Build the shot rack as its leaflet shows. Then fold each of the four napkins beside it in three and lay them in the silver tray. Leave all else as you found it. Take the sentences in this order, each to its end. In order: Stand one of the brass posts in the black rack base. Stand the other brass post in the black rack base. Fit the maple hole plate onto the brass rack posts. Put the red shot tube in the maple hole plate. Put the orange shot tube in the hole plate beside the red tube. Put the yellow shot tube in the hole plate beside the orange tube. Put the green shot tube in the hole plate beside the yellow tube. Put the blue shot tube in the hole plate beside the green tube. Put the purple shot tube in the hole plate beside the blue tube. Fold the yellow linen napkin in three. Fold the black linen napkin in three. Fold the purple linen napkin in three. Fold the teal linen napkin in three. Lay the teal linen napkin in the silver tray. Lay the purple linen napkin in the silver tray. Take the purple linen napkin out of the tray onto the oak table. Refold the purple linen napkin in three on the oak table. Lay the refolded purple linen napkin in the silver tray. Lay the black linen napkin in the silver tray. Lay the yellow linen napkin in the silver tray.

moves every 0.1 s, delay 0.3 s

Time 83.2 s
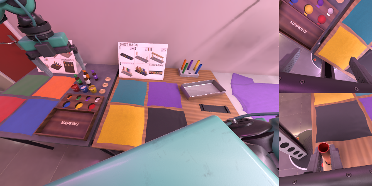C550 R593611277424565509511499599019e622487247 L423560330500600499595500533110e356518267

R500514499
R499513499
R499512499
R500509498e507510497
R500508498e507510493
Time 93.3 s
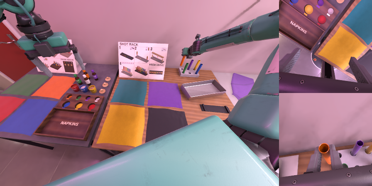C550 R595601438509563577599499489019e613513322 L423560329500600499595500533110e356518265

R506496454500490500500
R510498456499487500500
R513500457499485500500
R514500458500484500500
R515500458500483500500
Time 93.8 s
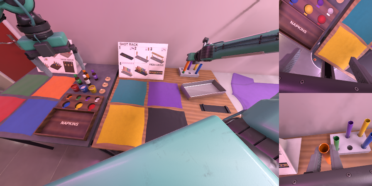C550 R595598414502563578600499498019e629513301 L423560329500600499595500533110e356518266

R515499458499483500500
R515499458499483500500
R514499458500483500500
R515500457500483500500
R515500457499483500500e497489478
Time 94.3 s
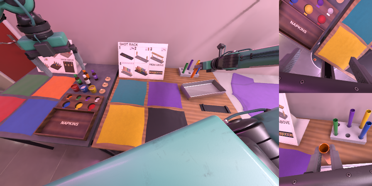C550 R602599391480564574596499527019e634506279 L423560329500600499595500533110e355518266

R514499457499483500500e495488481
R512499456500483500500e496490482
R510500454500483500500
R508500452499482500500
R506500451499482500500
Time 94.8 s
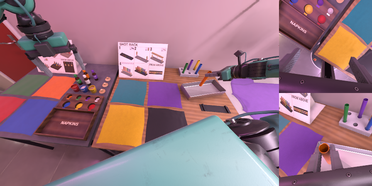C550 R609599369458564564583499555019e634501264 L423560329500600499595500533110e355518266

R504500450500483500500
R501500450500484500500e494492485
R498500449499484500500e492491488
R495501449499484499500e492491488
R493501450500485499500e492492487
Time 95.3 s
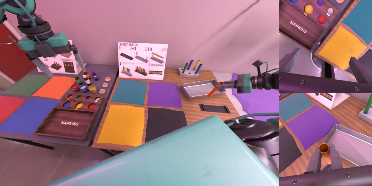C550 R613600343440564548562499578019e632498252 L423560329500600499595500533110e355518266

R492500450500485500500e492492487
R493500450500485500500e492492488
R493501449499486500500e491491489
R492501449499486500500e490491489
R492501450500486499500e490492489
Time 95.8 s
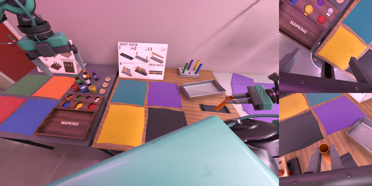C550 R609600317430564530539499592019e628494244 L423560330500600499595500533110e356518266

R493501451500488499500e490492489
R495502453499491500500e489489497
R496503456499495500500e485481519
R498504466e487481528
R498503477e492488522
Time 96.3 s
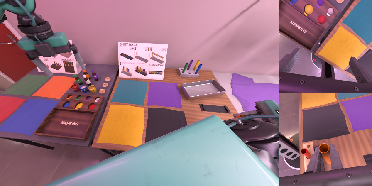C550 R605602291425565513516498599019e622489236 L423560330500600499595500533110e356518266

R499501488e497495511
R501499495500499500500e499498504
R501499497
hold
hold
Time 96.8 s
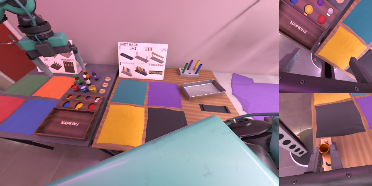C550 R603603276424565509512499599019e617483244 L423560330500600499595500533110e356518266

hold
hold
R500500499
hold
hold
R499499499
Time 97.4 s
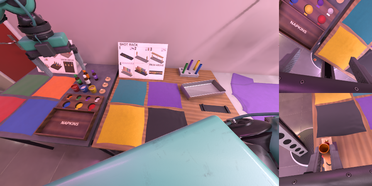C550 R603603276424565509511499599019e617483244 L423560330500600499595500533110e356518266

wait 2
R499500498
R499502498
R499503498
R500504498
R500505499
R499506499
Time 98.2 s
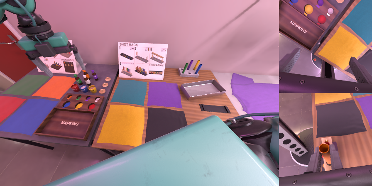C550 R603604276424565509511499599019e618483244 L423560330500600499595500533110e356518267

R499506499
R500505499
hold
hold
hold
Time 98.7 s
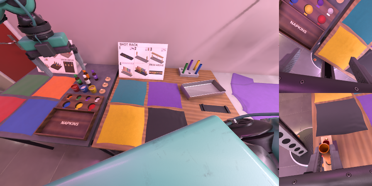C550 R603608276424565509511499599019e620485245 L423560330500600499595500533110e356518266

R499503498
R499508498
R500512499
R500514499
R500514499e511511509
R499513499e509510509
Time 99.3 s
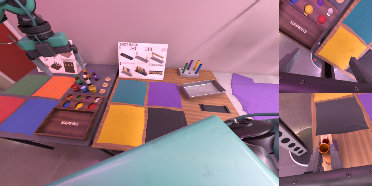C550 R603610276424565509511499599019e622487245 L423560330500600499595500533110e356518267

R499512499e508510506
R500511499e508510503
R500509498
R500508498
R499507499
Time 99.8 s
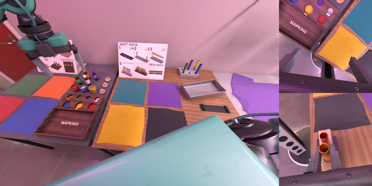C550 R603617276424565509511499599019e628493248 L423560330500600499595500533110e356518266

R499506499e505508495
R500504499e504507491
R500502499e503506491
hold
R499500499
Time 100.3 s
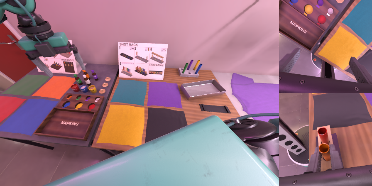C550 R603623276424565509511499599019e631497248 L423560330500600499595500533110e356518266

hold
hold
R499500499500500500518
hold
hold
hold
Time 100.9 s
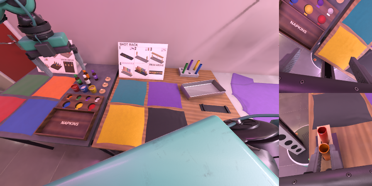C550 R603623276424565509511500599019e632499245 L423560330500600499595500533110e356518267

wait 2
R504494498
R508488498
R514481498
R517476501
R517475514
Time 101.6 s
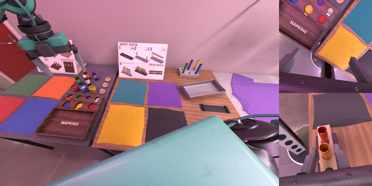C550 R604622276424565509511500599037e631498245 L423560330500600499595500533110e355518266

R514478529
R510482539e500497514
R507486543500502501500e502500517
R506488544500505501500
R505490545501508500500
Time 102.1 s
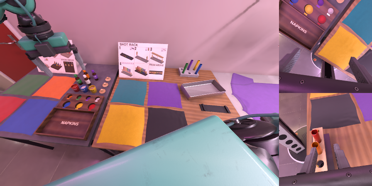C549 R613610284425565508511500599037e627492245 L423560330500600499595500533110e356518267

R505491546501512500500
R505493548500515500500e504504510
R504494549500517500500e504504512
R504495549500518500500e504505510
R505495548501518500500e504506509
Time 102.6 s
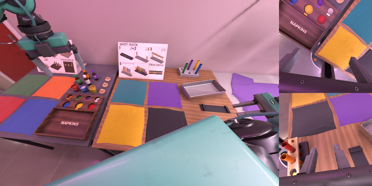C550 R617604310426565519525500597037e628493251 L423560330500600499595500533110e355518266

R505495548501517500500e504506511
R505496548500517500500e505507512
R506498548500518500500e505507513
R506499548501518499500e505508514
R506499547501518499500e504508515
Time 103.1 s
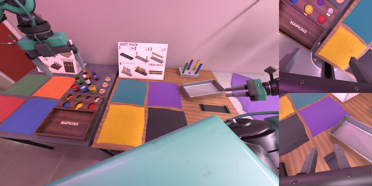C550 R620602337435564540553500585037e630496257 L423560329500600499595500533110e355518266

R506499547500518500500
R506499547500518500500
R506500546501518499500
R507501545501518499500
R507501545500517499500
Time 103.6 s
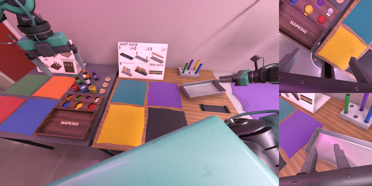C550 R624601363451564559577501563037e633500266 L423560329500600499595500533110e355518266

R506502546500517500500
R507502546500518500500
R507501545500518499500
R507501544501518499500
R507502544501518499500
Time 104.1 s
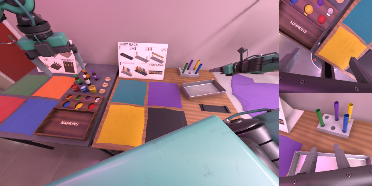C550 R628602389472564571593501536037e634506278 L423560329500600499595500533110e355518266

R507504545500517499500
R506507545500515499500
R506512543501513499500
R506517541501511499500
R505522538501509499500
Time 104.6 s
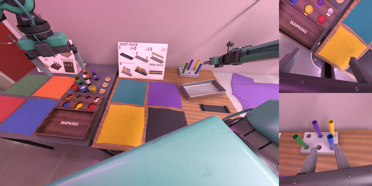C550 R632604415496565576600500505037e630510297 L423560329500600499595500533110e355518266

R504525536501506499500
R504525530501503499500
R503522525
R502516517
R501510511
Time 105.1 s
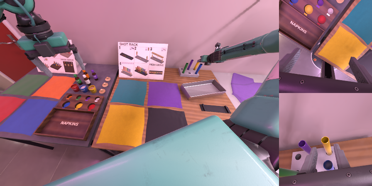C550 R635615436508564577599499490037e620522319 L423560329500600499595500533110e356518266

R500503505
hold
hold
R500499498
R500499498500500500496
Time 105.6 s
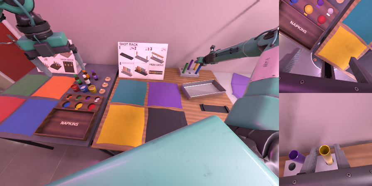C550 R636622444509563577599499489037e616531328 L423560329500600499595500533110e355518265

hold
R499498499500500499496
hold
R499498498500500500496
hold
